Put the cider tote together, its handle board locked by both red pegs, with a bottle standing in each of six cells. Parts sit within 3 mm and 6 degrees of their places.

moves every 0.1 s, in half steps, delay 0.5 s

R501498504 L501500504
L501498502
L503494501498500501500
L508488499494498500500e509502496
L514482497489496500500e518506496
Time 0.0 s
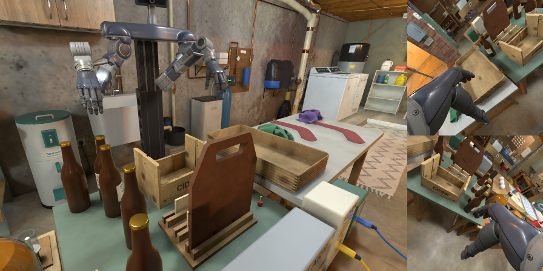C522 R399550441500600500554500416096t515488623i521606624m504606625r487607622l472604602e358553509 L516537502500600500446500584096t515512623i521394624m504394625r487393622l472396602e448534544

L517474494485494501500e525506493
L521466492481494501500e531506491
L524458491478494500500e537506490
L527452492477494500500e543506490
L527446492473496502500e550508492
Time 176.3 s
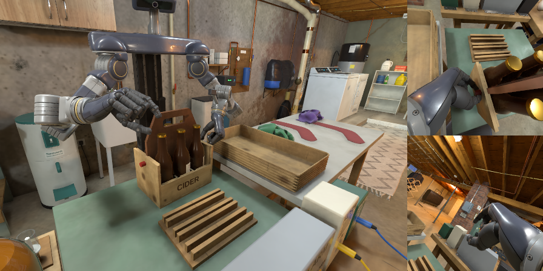C522 R474537358584554493553416485020t515522624i515572625m506544574r490540566l479539560e375561419 L503582432430569483440456566002t515465624i517441625m507455563r490457556l478458551e545570526

Lt499501500i500499500
Lt499502500i501498500
Lt500503500i501497500
Lt501504500i501497500
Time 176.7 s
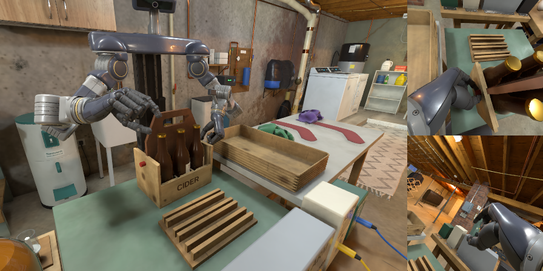C522 R474537358584554493553416485020t515522624i515572625m506544574r490540566l479539560e375561419 L503582432430569483440455566002t515465624i517440625m507455563r490457556l478458551e545570526

Lt501511500i500489500m500501505r500502503l501502502
Li499487500m500500506r500501503l500501503
Li498487500m499500506r500502507l501502505
Li498491500m499500506r500500504l500501503
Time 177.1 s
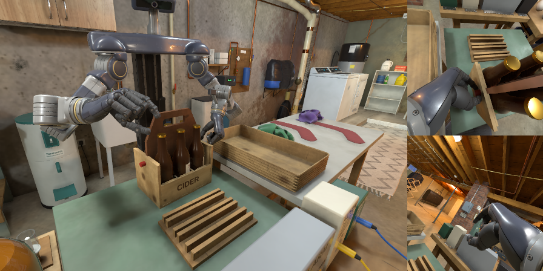C522 R473537358584554493553416485020t515522624i515572625m506544574r490540566l479539560e375561419 L503582432430569483440455567006t514467624i517437625m507455563r490457556l478458551e545570526

L505498509i498496500r500500504l500500502
L518496519i500504500m500501504r500500502l500500502e505494519
L524494525i500507500
L522494524r500500502
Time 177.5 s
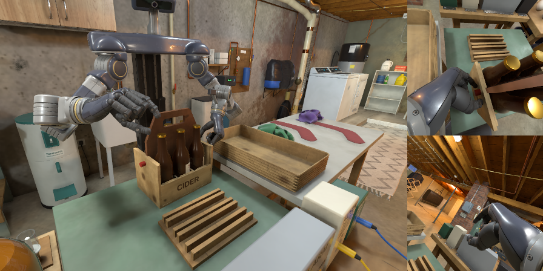C522 R473537358584554493553416485020t515522624i515572625m506544574r490540566l479539560e375561419 L503582432430569483441455567022t515477624i516426625m507455569r490458560l478460554e545570526

L515496518r500500502l500500502
hold
Li500501500r500501501l501500501
hold
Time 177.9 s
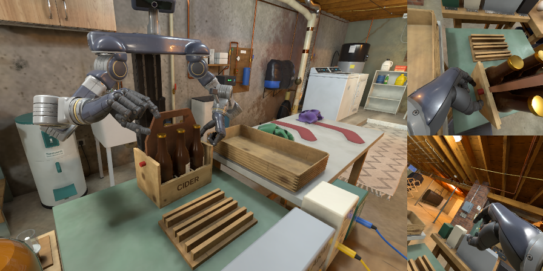C522 R473537358584554493553416485020t515522624i515572625m506544574r490540566l479539560e375561419 L507581436430569483440456567022t515478624i515427625m506456574r490459564l478460558e545570530

Ll501501501
Rt500499500i500501501m500500501
Rt500492501i501510502m499501509
Rt500480502i502521502m498514535
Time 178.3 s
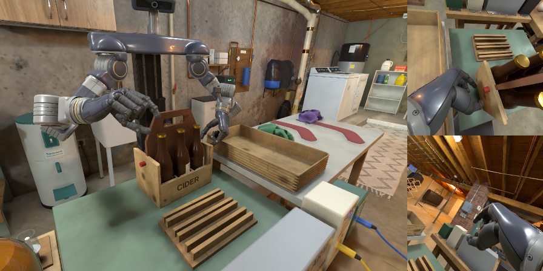C522 R473537358584554493553416485020t515522624i515572625m506544574r490540566l479539560e375561419 L508580437430569483441455567021t515478624i515428625m506456574r490459566l478460559e545570533

Rt500474501i506527500m498542548
Rt500473498i504522498m500555541
Ri506514497m502548518
Rm502527502
Rm501512499
hold
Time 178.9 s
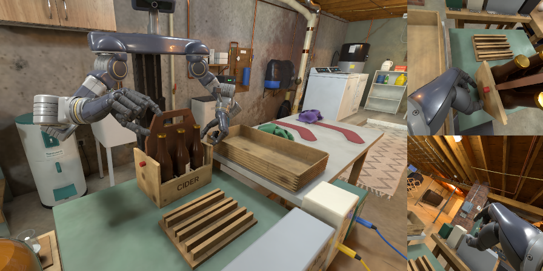C522 R473537358584554493553416485042t515510626i517587628m505547596r490540566l479539560e375561419 L508581437430569483441455567021t515478624i515428625m506456574r490460566l479461560e545570532

Li500499500m500500501
Lt500507501i501491502m500499507
Lt500519502i501480502m499489532
Lt500529500i504473500m497460548
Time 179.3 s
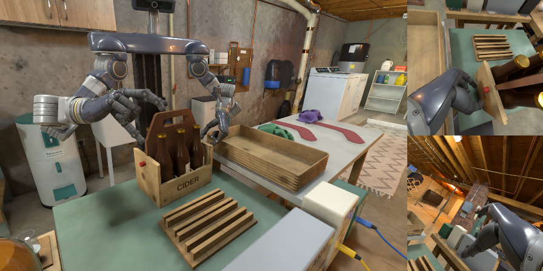C522 R473537358584554493553416485096t515489623i523605624m506603626r490540566l479539560e375561419 L508581437430569483440455567021t515478624i515428625m506456574r490460566l479461560e545570532

Lt500527497i507476497m498447541
Lm501453520
Li505494498m502470504
Lt500503499m502485500
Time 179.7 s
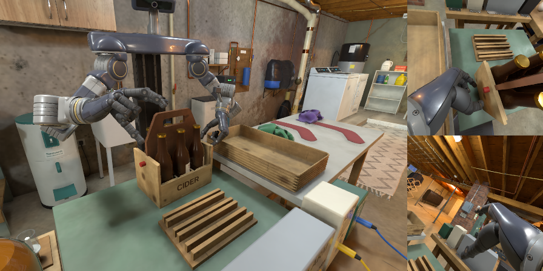C522 R473537358584554493553416485096t515488623i524606624m506606626r490540566l479539560e375561419 L508581437430569483440455567032t515485626i516419627m506456584r490460566l479461560e545570532

hold
hold
hold
hold
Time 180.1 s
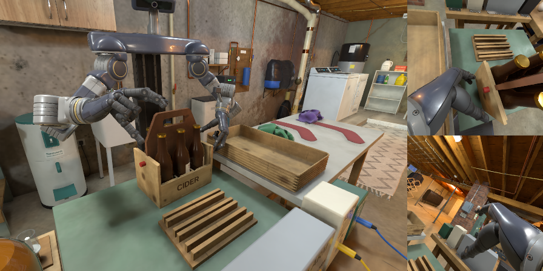C522 R473537358584554493553416485096t515488623i524606624m506606626r490540566l479539560e375561419 L508581437430569483441455567096t515511623i522398626m505401626r490460566l479461560e545570532

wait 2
R496496517493496505500t500513501i500492501m500492499 L503488497497508497500t500486502i500505500m500509500
R493494533485492512500t500516501i500488501m500488499 L507476489495516491500t500483502i500509500m500512500
R491492544480488516500t500515501i500487501m500489500 L507468485492524490500t500484501m500512500
R489490551477484519500t500512500i500489500m500487500 L509462484489528489500t500489500m500512500
R486490554475484520500t500514500i500489500m500487500e473472495 L510458481488530490500t500489500i501505499m500512500
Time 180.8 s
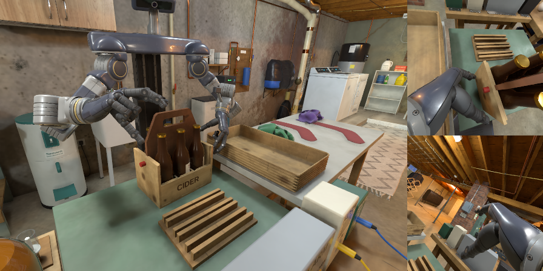C522 R473537358584554493553416485096t515488623i524606624m506606626r490540566l479539560e375561419 L508581437430569483440455567096t515512623i523399626m506393625r490460566l479461560e545570532

R486490554475484520500t500512500i500490500m500488500 L508458482489530489500t500488500i500509499m500512500
R486490554475484520500t500505500i500489500m500489500 L508458482489530487500t500495500i500510500m500512500
R487490556476484522500t500503500i500496500m500495500 L510458481487530488500t500497500i500511500m500505500
R487492556476484522500i500495500m500495500 L510458481488530490500t500498500i500505500m500505500
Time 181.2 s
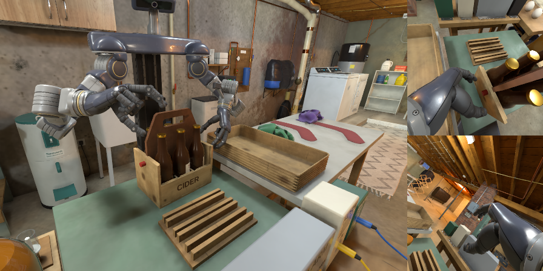C522 R471535367577564492564423504068t515507624i523589626m506590625r490540566l479539560e371559419 L510573434433574492452465580069t515493625i523408626m506409625r490460566l479461560e551564527

R489492555475484520500i500499500m500499500l500500499e478466493 L508458482489530489500i500505500e522460468
R489490555475484520500t500507499i500496499m500497499r500501498l500500498e478462493 L506458483489530489500i500501500m500503500l500500499e522460468
R487490556475484520500t500501500i500498500m500499500r500501500l500501500e482462492 L508458482489530487500t501490498i500505499m500506498r500500498l500500498
R487492556475484520500t500505500i500496500m500497500r500500499l500500499e484464491 L508458482489530487500t500499500i500501500m501500500r499500500l500499500
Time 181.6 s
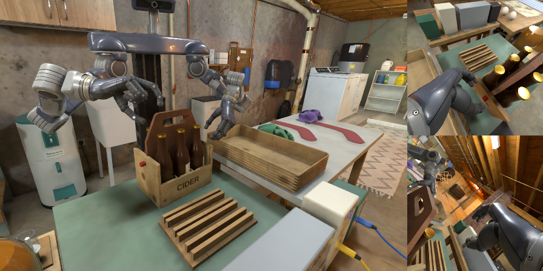C522 R468534378568572488572435523048t515515624i523579626m506579625r490540566l479539560e366553419 L512565430438579500467475591050t515485625i524419626m506421625r490460566l479461560e557556520

R487492556475484520500t500497500i500501500m500500501r500500501l500500501e486462490 L506460483488530490500
R489494555476484522500i500501500 L503462484488530490500m500497501r500500501l500500501
R489498555476484522500t500497500 L501466485489530489500
R489516551475484520500 L493474488489530489500
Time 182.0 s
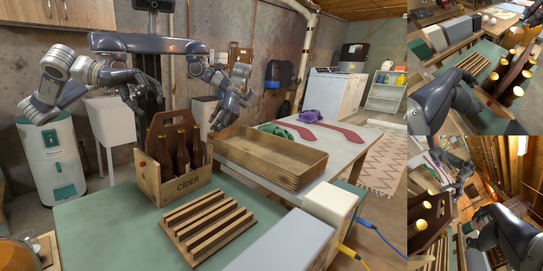C522 R465533389558579481577453543041t515520624i523576625m506576625r490540565l479539559e361545417 L514556426447584507488484598043t515482624i524423625m506425625r490460566l479461559e562548513

R490536542477484519500 L486480490487528488500
R495564526480488516500e495506508 L480488493487528488500
R499582513485492512500e494524517 L474494493489530489500
R498574507492494507500e497534520 L470496494489530489500
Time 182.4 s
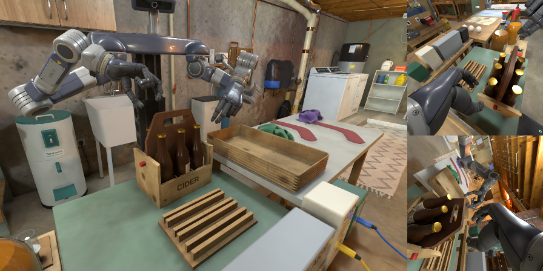C522 R462532401548583472577476559043t515518624i523576625m506576625r490540566l479539559e358536415 L516548422456589511510493599043t515482625i524424626m506424625r490460566l479461560e563541506

R499554503e499534520 L468498495489530487500
R499528503e500518511 L469500497489530487500
R500508504 L469498497489530489500
L469498497489530489500
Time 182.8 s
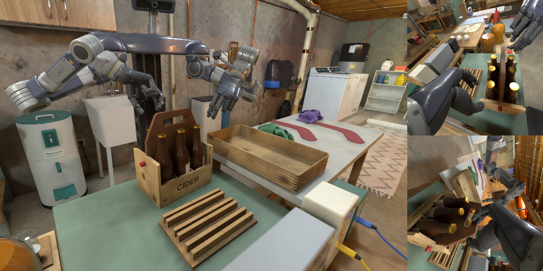C522 R460545406540584463573495568044t515517624i523576625m506576625r490540566l479539559e356538418 L512546419467594512532500595043t515482625i524424626m506424625r490460566l479461560e563538500

R501498502 L469500497489530489500
L469508497489528489500
L473516495489526489500e491498482
L482530498493518492500e493508494
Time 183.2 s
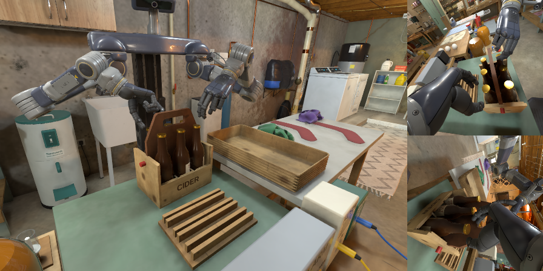C522 R460553406540584463572496569044t515517624i523576625m506576625r490540566l479539559e356542420 L506546418479597510553503585043t515482625i524424626m506424625r490460566l479461560e561536494

L493538503497508497500e496520506
L499526503
L501508504
hold
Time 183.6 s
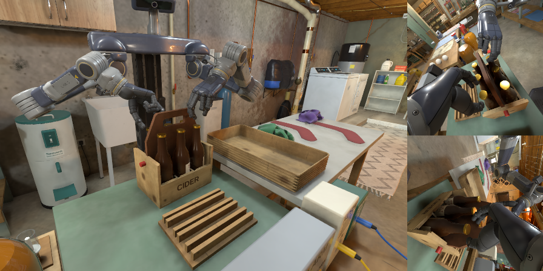C522 R460553406540584463572496569044t515517624i523576625m506576625r490540566l479539559e356542420 L499548416489599506571504571043t515482625i524424626m506424625r490460566l479461560e558535488

hold
hold
R498514501t500505500i500495500m500495500 L501514504t500494500i500506500m500505500
R496530501 L504530505499500503500
